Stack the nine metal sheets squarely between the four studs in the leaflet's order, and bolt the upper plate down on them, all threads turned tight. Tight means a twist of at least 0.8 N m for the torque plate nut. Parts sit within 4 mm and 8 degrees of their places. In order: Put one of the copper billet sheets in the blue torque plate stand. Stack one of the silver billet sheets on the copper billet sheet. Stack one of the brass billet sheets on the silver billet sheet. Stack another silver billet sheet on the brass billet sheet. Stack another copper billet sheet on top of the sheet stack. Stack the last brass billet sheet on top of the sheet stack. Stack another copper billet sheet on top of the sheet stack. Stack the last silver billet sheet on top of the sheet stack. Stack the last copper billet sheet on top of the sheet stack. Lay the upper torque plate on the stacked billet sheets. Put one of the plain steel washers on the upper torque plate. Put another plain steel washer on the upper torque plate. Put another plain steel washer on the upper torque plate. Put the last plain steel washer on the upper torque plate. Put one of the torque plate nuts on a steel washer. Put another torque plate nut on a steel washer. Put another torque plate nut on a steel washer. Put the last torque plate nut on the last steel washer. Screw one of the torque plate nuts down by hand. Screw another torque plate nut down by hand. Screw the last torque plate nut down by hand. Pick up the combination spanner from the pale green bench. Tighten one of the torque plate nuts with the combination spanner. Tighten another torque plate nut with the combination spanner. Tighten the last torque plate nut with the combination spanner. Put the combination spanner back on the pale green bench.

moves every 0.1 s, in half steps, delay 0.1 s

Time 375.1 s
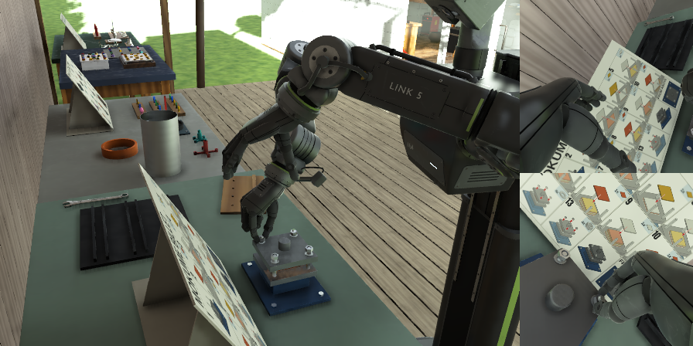C525 R500630453500600500416500445003t512528605i514549606m506538564r492534556l482534550e525562539 L501577416500600500598500480081t513510603i518411604m503410605r489410602l476412586e590552381

Rt501496500i499505500
Rt498497500i501503500
Rt493499500i506501500
Rt490503500i510497500
R503500503t490505500i510495500
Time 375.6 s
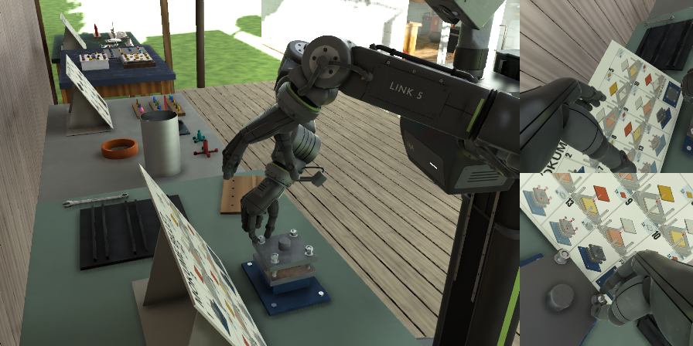C525 R501630453500600500416500445009t510524605i515554606m506538564r492534556l482534550e525562539 L501577416500600500598500480081t513510603i518411604m503410605r489410602l476412586e590552381

Rt495506500i505494500
Rt501507499i499493499
Rt506508499i496492498
Rt506507499i495493498
R501498502t506503500i497496499
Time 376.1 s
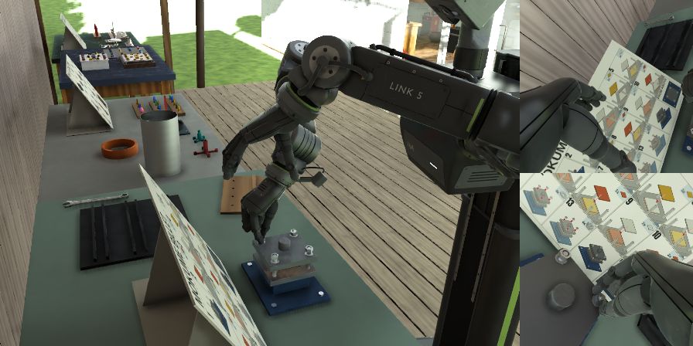C525 R501630453500600500416500445000t504532605i522546606m506538564r492534556l482534550e525562539 L501577416500600500598500480081t513510603i518411604m503410605r489410602l476412586e590552381

hold
Rt506503499i497496498
Rt507503499
Ri496496498
Rt507505498i496496498
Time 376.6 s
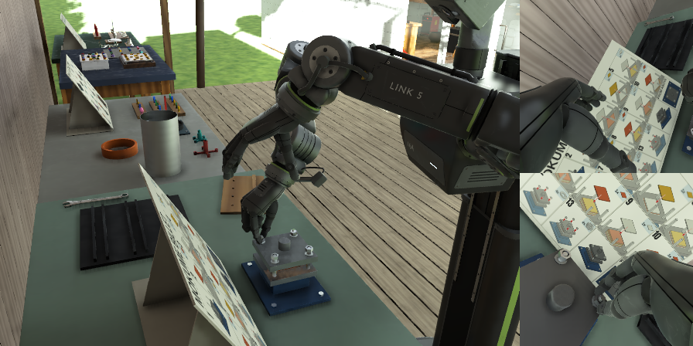C525 R501630453500600500416500445000t506530605i519548606m506538564r492534556l482534550e525562539 L501577416500600500598500480081t513510603i518411604m503410605r489410602l476412586e590552381

Rt507506498i496495498
hold
Rt505507498
Rt502498500i499502500
Rt502495500i500505500
